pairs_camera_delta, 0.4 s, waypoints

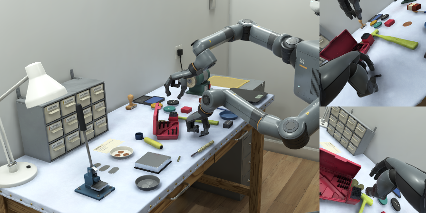R 67 -56 1924, -21 92 34, -93 -29 22, 34, tips 17 22 123, 26 72 124, 6 72 125, -13 40 67. L 172 120 1812, 14 91 40, 74 17 -65, 7, tips 17 -29 107, 25 -63 108, 6 -44 75, -13 -40 66. Camera 760, -4 -94 -35

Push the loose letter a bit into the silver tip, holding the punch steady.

R: position x=+0 y=+0 z=+0 grip=+1 thumb thumb_x=+0 thumb_y=+0 thumb_z=+0 index index_x=+0 index_y=+0 index_z=+0 middle middle_x=+0 middle_y=+0 middle_z=+0 ring ring_x=+0 ring_y=+0 ring_z=+0 | L: position x=+0 y=+8 z=+3 rotation rx=+0.1 ry=+0.2 rz=-0.5 grip=-1 thumb thumb_x=+0 thumb_y=+0 thumb_z=+0 index index_x=+0 index_y=+0 index_z=+0 middle middle_x=+0 middle_y=+0 middle_z=+0 ring ring_x=+0 ring_y=+0 ring_z=+0
